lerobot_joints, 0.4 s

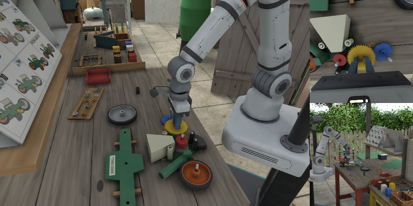R joints -50 16 125 0 39 8, 324 314 63, 0 0 -100, 67 -74 0, 21. Torso joints 453. Base. Camera 101 865 568, 41 -71 -57, -87 -50 0
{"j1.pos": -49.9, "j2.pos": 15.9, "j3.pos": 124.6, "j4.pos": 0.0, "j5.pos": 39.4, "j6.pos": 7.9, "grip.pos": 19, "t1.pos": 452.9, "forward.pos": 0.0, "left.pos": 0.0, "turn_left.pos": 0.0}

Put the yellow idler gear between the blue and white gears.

{"j1.pos": -49.8, "j2.pos": 19.2, "j3.pos": 125.9, "j4.pos": 0.0, "j5.pos": 34.8, "j6.pos": 7.8, "grip.pos": 0, "t1.pos": 452.9, "forward.pos": 0.1, "left.pos": 0.0, "turn_left.pos": 0.0}
